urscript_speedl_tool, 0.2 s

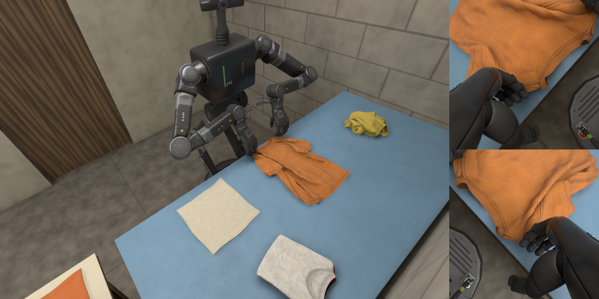R 31 871 918, -25 95 19, 76 31 -57, 47, tips 15 16 124, 21 78 125, 4 78 125, -12 79 122, -28 81 109. L 195 869 1043, -12 95 29, -36 -31 88, 47, tips 15 -16 125, 21 -77 126, 4 -78 125, -12 -78 122, -27 -80 109. Base. Camera 1712, -6 69 72, 100 9 0

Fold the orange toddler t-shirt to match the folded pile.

speedl(in_tool([-0.015, 0.011, -0.062, -0.06, 0.03, 0.13]), a=5) # right
rq_move(156) # right
set_thumb([0.000, 0.025, 0.000]) # right
set_index([0.000, -0.025, 0.000]) # right
set_middle([0.000, -0.025, 0.000]) # right
set_ring([0.000, -0.025, 0.000]) # right
set_little([0.000, -0.025, 0.000]) # right
speedl(in_tool([-0.018, -0.012, -0.063, 0.06, 0.03, -0.17]), a=5) # left
rq_move(160) # left
set_thumb([-0.001, -0.030, 0.000]) # left
set_index([0.000, 0.028, 0.001]) # left
set_middle([0.000, 0.025, 0.000]) # left
set_ring([0.000, 0.025, 0.000]) # left
set_little([-0.001, 0.017, -0.002]) # left
set_base([0.000, 0.000, 0.00])
